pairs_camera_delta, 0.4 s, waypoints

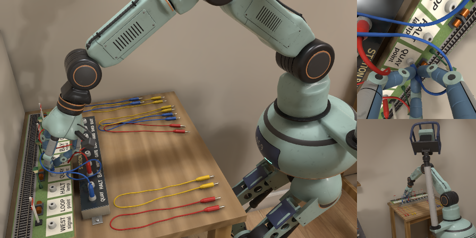R -310 103 818, -40 84 36, -84 -18 -52, 6, tips 0 -10 145, 10 5 146, -11 5 146. Base. Camera 612, 0 -83 -55

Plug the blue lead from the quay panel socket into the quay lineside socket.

position x=-2 y=-8 z=-6 rotation rx=+5.9 ry=+2.7 rz=-11.8 grip=+12 thumb thumb_x=+0 thumb_y=-8 thumb_z=+2 index index_x=+5 index_y=+4 index_z=+1 middle middle_x=-3 middle_y=+3 middle_z=+1 | base forward=+0 left=+0 turn_left=+0.0
